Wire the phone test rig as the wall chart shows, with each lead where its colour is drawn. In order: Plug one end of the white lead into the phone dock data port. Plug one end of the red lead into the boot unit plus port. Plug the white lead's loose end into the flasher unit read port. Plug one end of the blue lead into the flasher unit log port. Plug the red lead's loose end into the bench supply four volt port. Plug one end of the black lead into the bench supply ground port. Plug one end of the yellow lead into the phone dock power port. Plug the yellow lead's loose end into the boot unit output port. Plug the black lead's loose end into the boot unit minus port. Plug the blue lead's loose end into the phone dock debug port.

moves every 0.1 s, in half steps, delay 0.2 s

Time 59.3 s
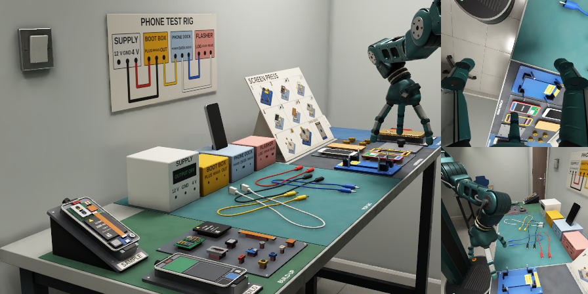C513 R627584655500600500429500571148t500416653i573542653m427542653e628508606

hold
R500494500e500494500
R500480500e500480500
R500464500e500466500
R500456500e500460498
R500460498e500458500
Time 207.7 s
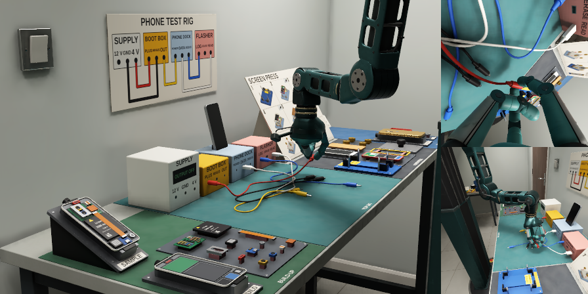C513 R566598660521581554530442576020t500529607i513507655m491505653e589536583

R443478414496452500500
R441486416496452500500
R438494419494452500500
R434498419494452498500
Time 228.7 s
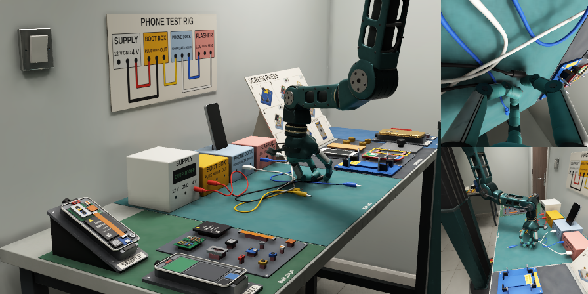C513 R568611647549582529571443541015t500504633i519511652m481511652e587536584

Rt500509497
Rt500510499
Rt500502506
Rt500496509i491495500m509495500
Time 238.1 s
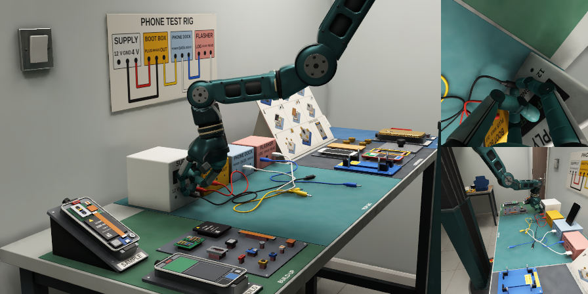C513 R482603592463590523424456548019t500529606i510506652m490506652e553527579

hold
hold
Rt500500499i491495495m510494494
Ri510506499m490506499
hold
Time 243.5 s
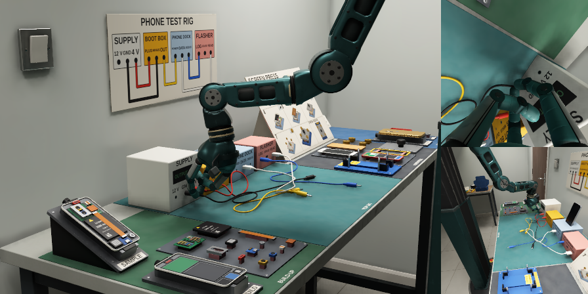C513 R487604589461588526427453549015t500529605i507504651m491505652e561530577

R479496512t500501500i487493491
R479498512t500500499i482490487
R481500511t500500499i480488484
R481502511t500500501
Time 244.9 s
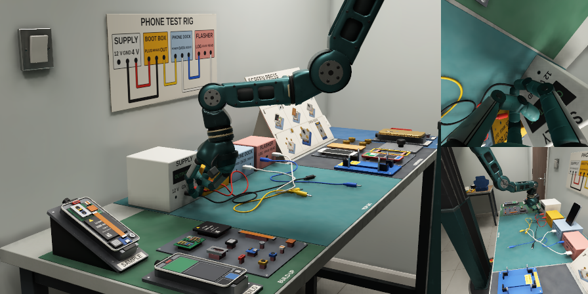C513 R487604589460588526427452549015t500530606i507504650m491505652e561530577

hold
Ri508504500m500500498
Ri510506499m490506499
Ri510506499m490506499
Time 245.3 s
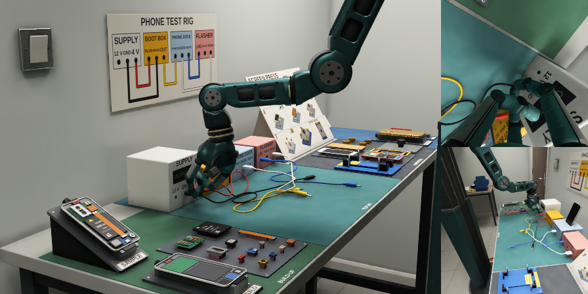C513 R487604589460588526427452549015t500530606i507504650m491505652e561530577

Ri510506498m490506498
R500502500i508505502m492504501
Rt500500499i504502503m497502501
Ri501500504m499500502
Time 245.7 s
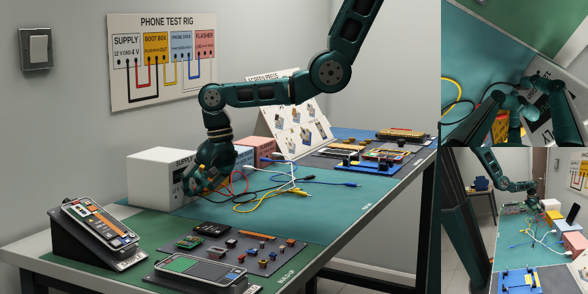C513 R486604589460588527427452549032t500529606i519511648m481511650e561530577

hold
hold
Rt500500501
hold
hold
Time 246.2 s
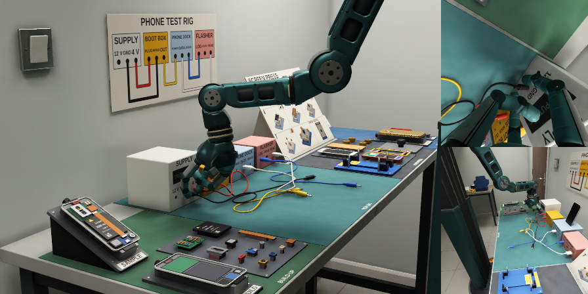C513 R486604589460588527427452549035t500530606i521512652m479512652e561530577

R506480498507500510500
R514460493513504519500
R528452494515518519500
R538454499513538517500
R545468507507556510500
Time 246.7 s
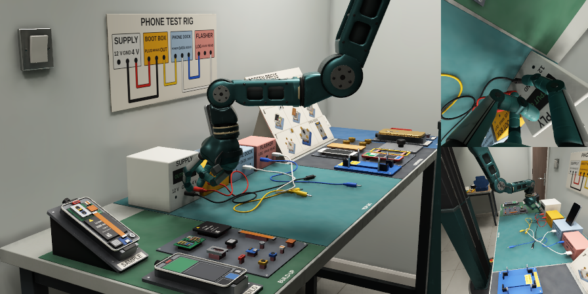C513 R488599589454582533433443547035t500530606i521512652m479512652e567532576

R545486511500568502500
R543496515498572496500
R545498517496574496500
R546498519494574498500
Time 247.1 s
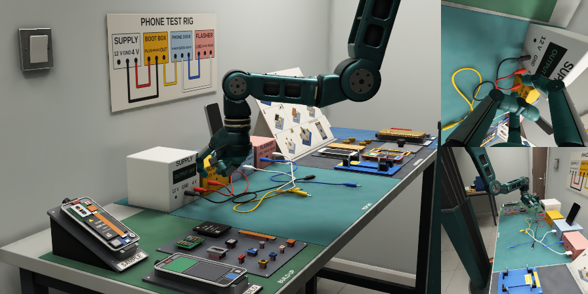C513 R498593591468579553460438568035t500530607i521512652m479512652e575535574

R548498518494574500500
R548500520496572500500
R548502522496572500500
R546502525494572500500
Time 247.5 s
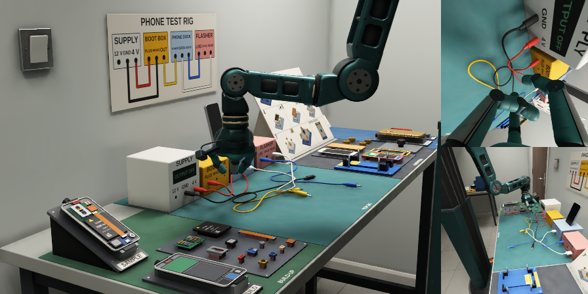C513 R509593595500581559501441581035t500530606i521512652m479512652e575535575

R546504525494574500500
R548506524496574502500
R548506526496572502500
R550506528496572504500
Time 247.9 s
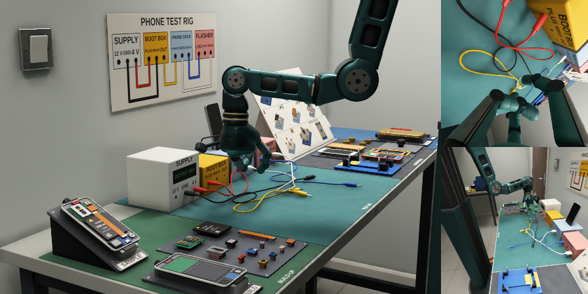C513 R519593600529583547543445571035t500529607i521512652m479512652e576535576

R552508528498572504500
R552510528498572504500
R552510530498572504500
R554510530500572504500
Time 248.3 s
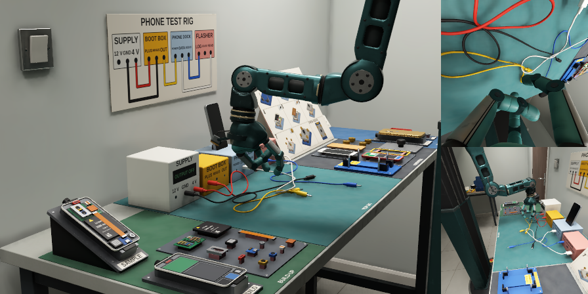C513 R531595605546585524575448540035t500530606i521512652m479512652e580535578

R556512530500572504500
R552514528500568504500
R550512526502562504500
R540510519502548504500
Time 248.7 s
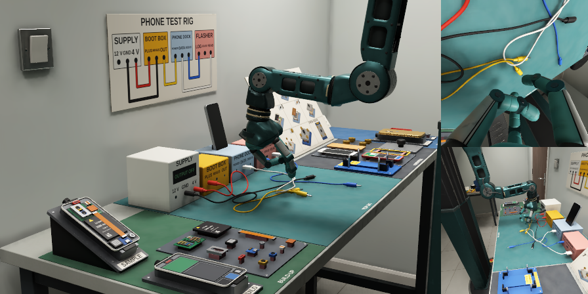C513 R542597610549587497587451496035t500530606i521512652m479512652e586536578

R529506514502534502500
R515502507502516500500
hold
hold
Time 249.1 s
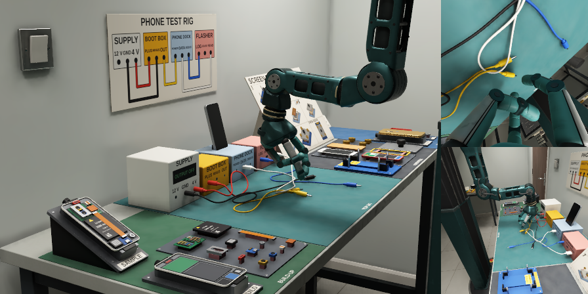C513 R550599614544588482582453468035t500530606i521512652m479512652e590536577

R498500500500500500500
hold
R500500500
R500504500500500498500
R496518498495502490500
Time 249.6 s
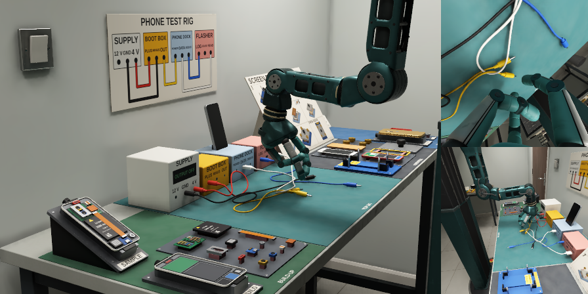C513 R550599614544588483582453467035t500530606i521512652m479512652e590536577

R492534497493502483500
R492540497493502483500
R494540496495502486500
R498534498
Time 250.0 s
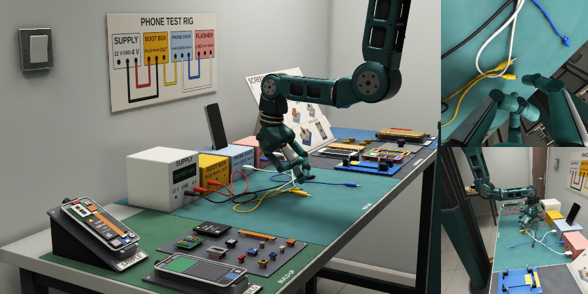C513 R549603613549585479578447468035t500529607i521512652m479512652e586536580

R502526498
R502514498
R502506500
hold
